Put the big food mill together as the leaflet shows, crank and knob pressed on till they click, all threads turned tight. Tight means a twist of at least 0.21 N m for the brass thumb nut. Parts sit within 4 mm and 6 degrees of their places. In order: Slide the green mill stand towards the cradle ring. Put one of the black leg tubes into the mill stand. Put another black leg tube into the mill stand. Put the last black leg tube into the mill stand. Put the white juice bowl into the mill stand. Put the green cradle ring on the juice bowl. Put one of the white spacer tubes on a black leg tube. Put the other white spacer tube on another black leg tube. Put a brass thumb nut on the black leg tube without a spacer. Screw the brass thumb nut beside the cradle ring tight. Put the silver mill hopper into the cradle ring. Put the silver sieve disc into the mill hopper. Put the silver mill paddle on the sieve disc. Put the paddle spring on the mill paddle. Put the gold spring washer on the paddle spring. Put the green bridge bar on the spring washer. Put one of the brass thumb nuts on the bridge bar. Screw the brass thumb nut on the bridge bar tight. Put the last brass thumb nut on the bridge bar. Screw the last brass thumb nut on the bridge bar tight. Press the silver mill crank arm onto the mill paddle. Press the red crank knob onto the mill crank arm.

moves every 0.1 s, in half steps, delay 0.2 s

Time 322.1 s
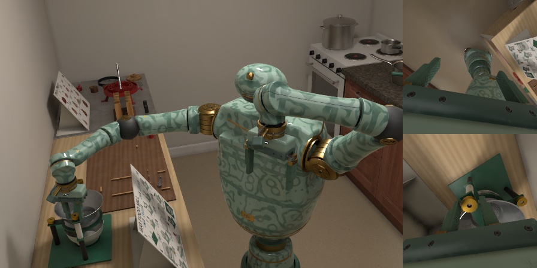C528 R366738558499600501400499501037e414678612 L528655481494600495426499567110e599622483

R500500500498380499500
R500498500498380499500
R501498502500390500500
R502498501500430500500
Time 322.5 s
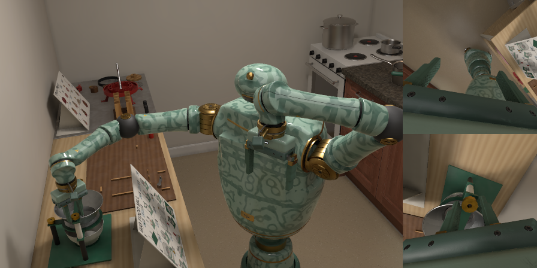C528 R367738557499600501436500423037e414676611 L528655481494600495426499567110e599622483

R499498502500474500500
hold
hold
R502500501500548500480
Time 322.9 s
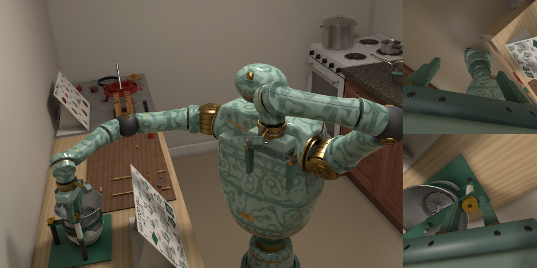C528 R366738558499600501483501401037e414675612 L528655481494600495426499567110e599622483

R502500501500596500500
R500500500500618500500
R499498502500620500500
R499498502500620500500e498514499
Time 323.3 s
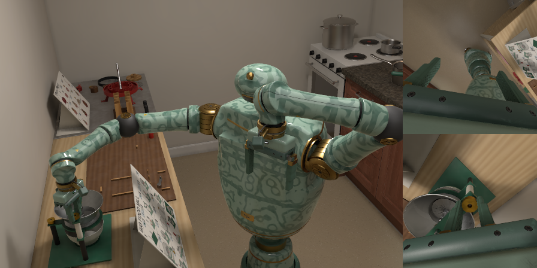C528 R367738558499600501452501412027e414675612 L528655481494600495426499567110e599622483

R499498502502620501500
R499498502502620501500
R499498502500620500500
R499498502500618500500
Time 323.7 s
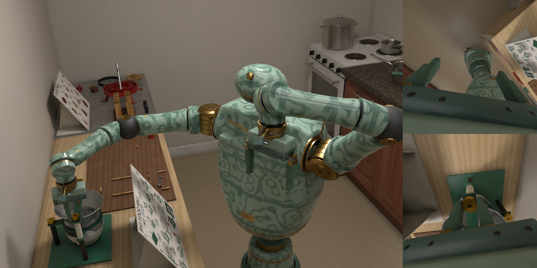C528 R367738558499600501402500481027e414678612 L528655481494600496426499567110e599622483

R499498502502618501500
R499498502502620501500
R499498502502620501500
R499498502502620501500
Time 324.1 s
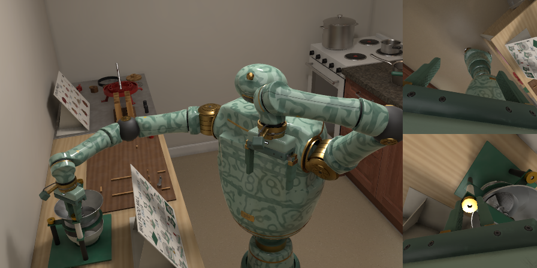C528 R367738558500600501422499562027e414679612 L528655481494600495426499567110e599622483

R499498502502620501500
R499498502502618501500
R499498502502618501500
R499498502502620501500
